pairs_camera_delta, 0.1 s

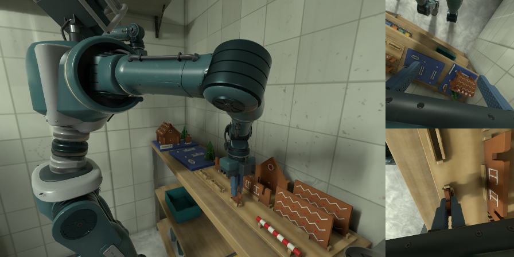R 146 210 577, 1 98 21, 90 -10 42, 7. L -267 -254 862, 0 98 22, -68 -16 72, 110. Base. Camera 385, 0 -98 -22

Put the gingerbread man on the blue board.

R: position x=+0 y=-5 z=-1 rotation rx=+0.1 ry=+0.0 rz=+0.0 grip=-7 | L: position x=+0 y=+0 z=+0 | base forward=+0 left=+0 turn_left=+0.0
